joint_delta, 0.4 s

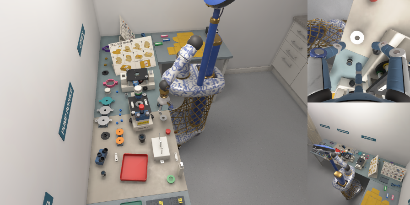R joints -95 36 -45 121 39 40 28, 267 325 927, 0 -1 -100, 100 -7 0, 70, tips 0 -43 147, 37 22 146, -37 21 146. Torso joints 592. Base. Camera 469 1276 2093, -9 -66 -75, -99 13 0

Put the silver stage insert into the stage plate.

R562554585517583418414501t500500500i500500500m500500500 B500500500
